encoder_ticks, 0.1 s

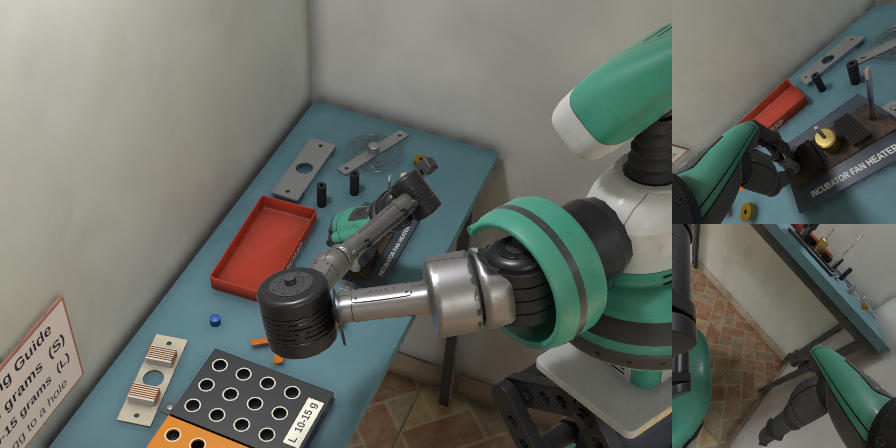R joints -41 43 3 136 43 -45 -24, 262 -200 693, 0 0 -100, 71 71 0, 96, tips 15 -12 123, 21 106 124, 4 106 125, -12 107 122, -28 104 102. L joints 82 62 -92 133 37 -92 104, 434 207 843, 0 0 -100, -86 -51 0, 10, tips 14 -34 124, 24 -59 126, 6 -58 125, -10 -40 63, -20 -39 57. Torso joints 216. Base. Camera -554 938 2123, 59 -41 -70, -57 -82 0
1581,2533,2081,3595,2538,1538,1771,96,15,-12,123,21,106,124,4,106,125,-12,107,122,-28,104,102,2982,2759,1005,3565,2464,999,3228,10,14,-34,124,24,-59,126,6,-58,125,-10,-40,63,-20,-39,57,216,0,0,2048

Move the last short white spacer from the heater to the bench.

1581,2533,2081,3595,2538,1538,1771,96,15,-12,123,21,106,124,4,106,125,-13,107,122,-28,104,102,2990,2761,1014,3571,2477,991,3223,0,16,-46,121,23,-54,124,6,-54,124,-10,-41,60,-20,-39,55,216,0,0,2048
